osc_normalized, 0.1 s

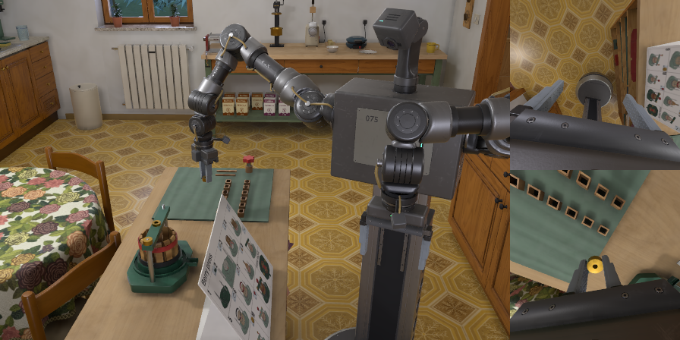R 98 -661 164, 0 0 -100, 43 90 0, 26. L 538 108 339, 0 1 -100, 0 -100 -1, 110. Base. Camera 1411 263 932, -79 -44 -42, -47 88 -2

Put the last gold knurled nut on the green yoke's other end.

[0.139, 0.004, 0.053, -0.002, 0.002, 0.110, 1.00, 0.000, 0.000, 0.000, 0.000, 0.000, 0.000, -1.00, 0.000, 0.000, 0.000]
